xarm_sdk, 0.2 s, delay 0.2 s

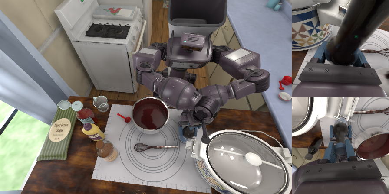R 785 -9 230, 0 0 -100, 27 -96 0, 29. L 786 -10 102, 89 7 -45, 9 -100 1, 67. Camera 1063 -200 861, -55 -8 -83, -11 99 -2
right.set_servo_cartesian([784.7, -8.9, 230.2, 179.8, -0.2, 15.7])
right.set_gripper_position(259)
left.set_servo_cartesian([785.9, -10.4, 101.7, 178.5, -63.5, 6.4])
left.set_gripper_position(602)

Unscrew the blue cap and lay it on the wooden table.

right.set_servo_cartesian([783.8, -9.0, 249.6, 179.9, -0.2, 16.7])
right.set_gripper_position(0)
left.set_servo_cartesian([785.8, -11.0, 101.7, 179.2, -63.3, 5.7])
left.set_gripper_position(513)
